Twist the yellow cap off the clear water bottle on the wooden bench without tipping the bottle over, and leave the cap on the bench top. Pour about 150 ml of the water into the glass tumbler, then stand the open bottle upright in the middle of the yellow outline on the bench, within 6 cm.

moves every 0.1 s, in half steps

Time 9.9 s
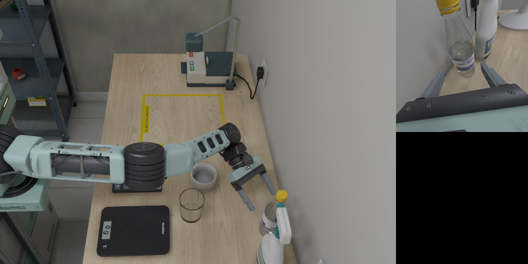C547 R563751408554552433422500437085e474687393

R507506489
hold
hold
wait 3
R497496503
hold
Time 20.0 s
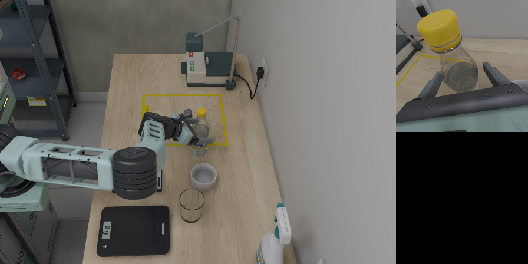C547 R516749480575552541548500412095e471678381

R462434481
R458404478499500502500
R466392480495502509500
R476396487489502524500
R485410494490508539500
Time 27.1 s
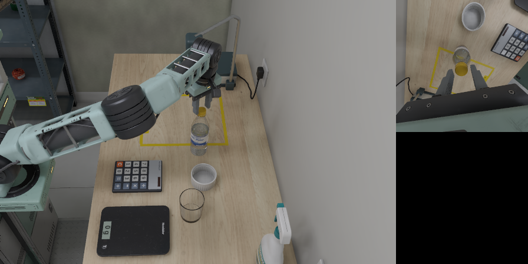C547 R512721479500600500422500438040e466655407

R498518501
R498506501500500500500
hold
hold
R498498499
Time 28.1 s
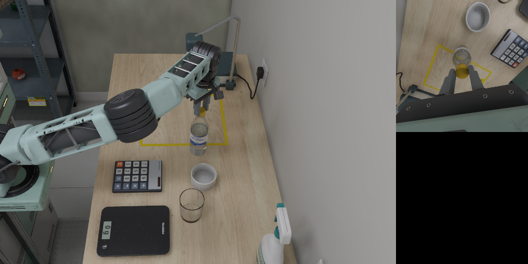C547 R512724479499600500435500424030e467658407

R501524498501390498500e513532489
R501524498500386500500e513534489
R501522498500384500500e511532489
R499520498500384500500e511530491
R499518498500384500500
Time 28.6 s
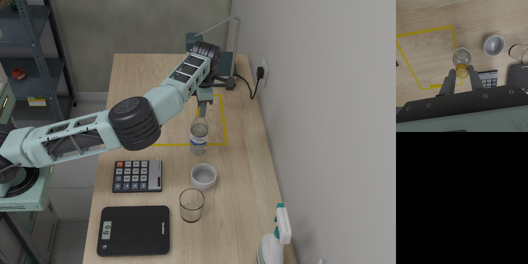C547 R512724479500600500524500403030e469663405

R499516498500384500500
R499516498500384500500
R499514498500386500500
R499514498500384500500
R499512498500384500500
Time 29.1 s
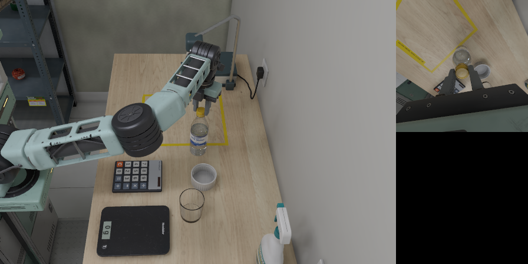C547 R512724479500600501594500466030e471667404

R499512498498386499500
R501512498498386499500e509528498
R500512500498386499500e510532501
R499512498498386499500e507524498
R499512498498384499500e505522497
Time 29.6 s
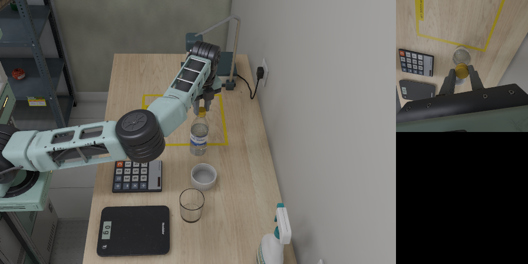C547 R512723479500600501581499558030e472672403

R499512498498384499500
R500512500498386499500
R500512500498384499500
R500512500498384499500
R498512499500384500500
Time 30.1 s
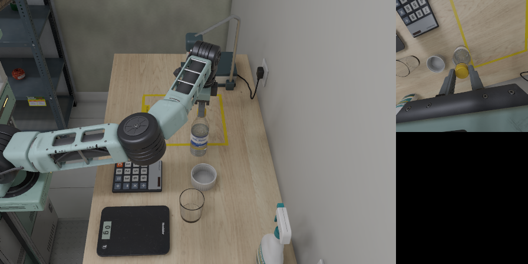C547 R512723479500600500497500600030e473674403

R498512499500386500500
R498514501500388500500
R499514502498402499500e504522501
R498512501498422499500
R498504501500454500500
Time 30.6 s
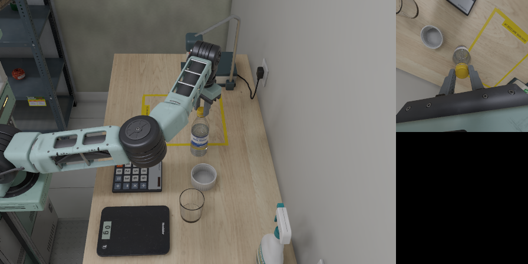C547 R512723479500600500422500563030e473677404

R498492501500480500500
R498476501
R498462501
R498458501
R498462501
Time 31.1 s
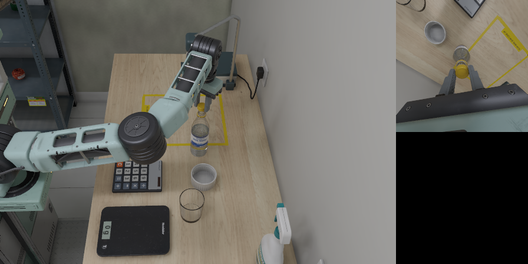C547 R512718479500600500417500556030e473674405

R498470501
R498480501
hold
hold
R498498499
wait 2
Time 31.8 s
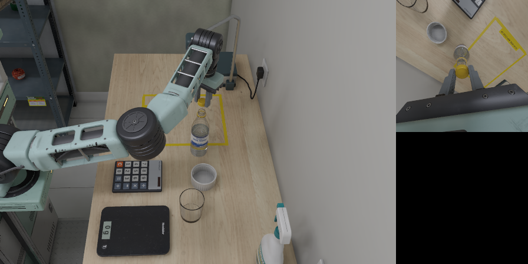C547 R512713479499600500417499556030e472671405

R465504499501508498500
R433512496501518498500
R410526494500544500500
R410542494499572502500e499508458
R421554495499590502500e501514467
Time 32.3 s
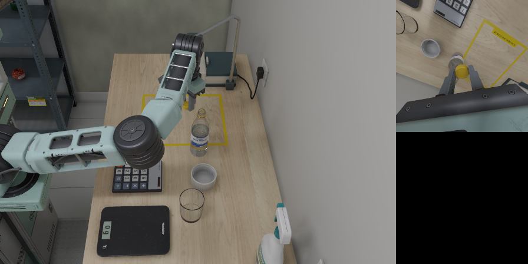C547 R497718478501600500436500577030e472671397

R437556495500596500500
R449558498502600501500
R455560498502600501500
R461566500502600501500
R467566499500600500500e504516495
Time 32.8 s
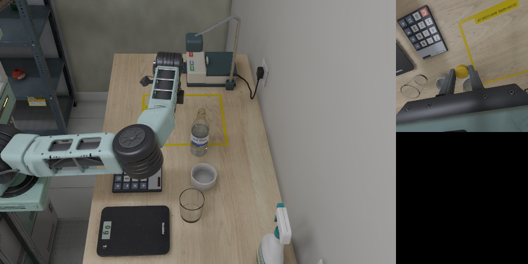C547 R485734477500600500515500599030e472673393

R471568498499600502500
R473568499500600500500
R478568498500598500500
R482568499500598500500e505522505
R485562500500594500500e505526504
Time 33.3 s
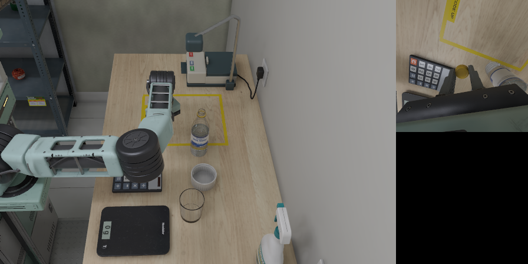C547 R479751476500600500584500554030e473677393

R487558501501590498500e505524505
R490552499501582498500e504522507
R492550500500570500500
R494550500500560500500
R494550500500550500500
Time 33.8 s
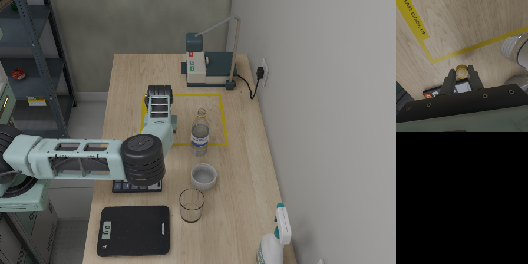C547 R477765476500600499599500490030e474683395

R496546501501532498500
R496540499500516500500
R498528501
R498518501
hold
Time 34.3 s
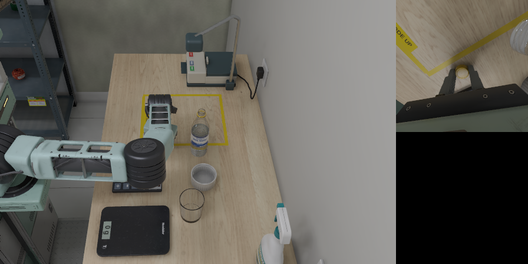C547 R477774476500600500597500475030e474688396

R498502499
hold
hold
R498498499501500498516
hold
R498498501500500500500
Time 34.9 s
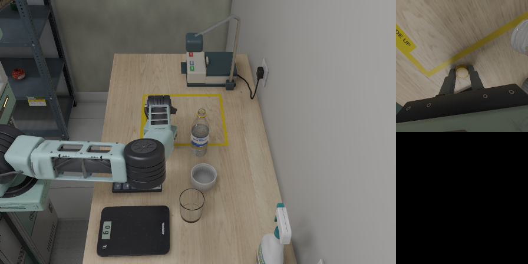C547 R477775476500600500597500475030e474688396

hold
hold
hold
R500482500501500498500
R502452499503502497500e496478484
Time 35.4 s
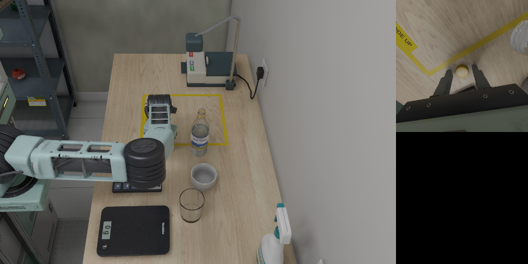C547 R477773476500600500597500475046e474688396

R507426498511510491522
R514416495523522483500
R522424494534530474515
R529438493539534469500e478476421
R531454494540536467516e480496422
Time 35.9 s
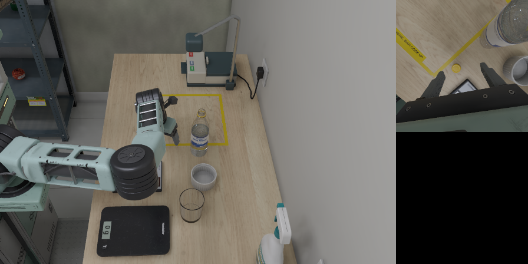C547 R482755475521595522588491453097e470678382

R533462492542538468500e481514433
R534470490542536468511e483532433
R534476490542536468500e487554442
R534482490539534469500e489572456
R533486494537532471500
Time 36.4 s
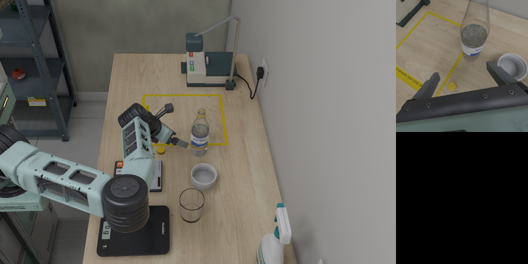C547 R491749472554574540566492426110e467687366

R530490496532530473500
R526494495529526477500
R524498496524522482500
R523500498519516484500
R520502501511512489500
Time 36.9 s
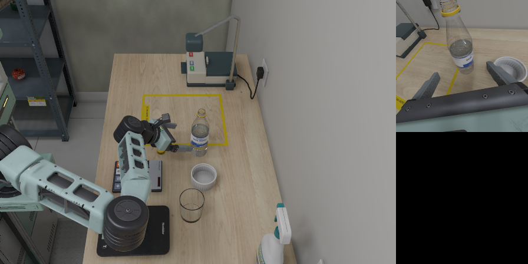C547 R498749471573554542550499413110e465705363

R515504504506506493500
R509506505
hold
hold
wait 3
R499498502
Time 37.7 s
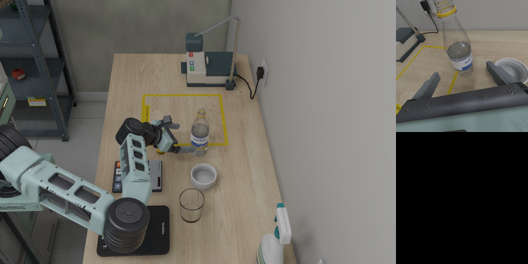C547 R500750472574553541549500413110e465708364

R499498504
hold
hold
hold
R512508508
R526518518501500498494
